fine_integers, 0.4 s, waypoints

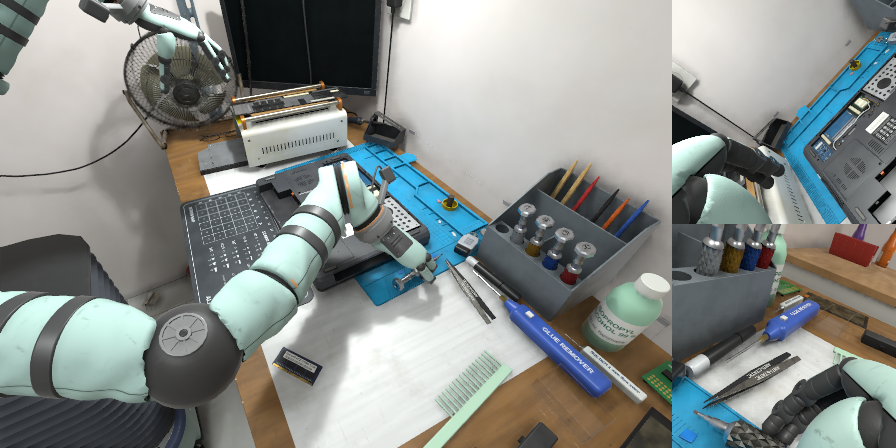R 749 -332 23, 45 6 -89, 12 -99 0, 13, tips 12 26 105, 20 51 105, 5 54 105. L 523 22 273, 0 0 -100, -100 0 0, 81, tips 13 10 103, 18 -89 104, 3 -90 105. Camera 449 -592 477, 35 64 -68, 87 -49 -2
74922,-33169,2349,-30198,-1858,-7303,1326,1165,2646,10502,1952,5089,10476,529,5376,10545,52292,2216,27310,22206,-22216,-77,8060,1269,1031,10332,1784,-8903,10426,340,-8952,10525

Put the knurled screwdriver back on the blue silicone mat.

74983,-33156,2005,-30201,-1856,-7291,0,1379,4593,9738,1855,4294,10179,434,4377,10045,52288,2207,27316,22206,-22217,-83,8060,1269,1031,10332,1783,-8903,10426,340,-8952,10525
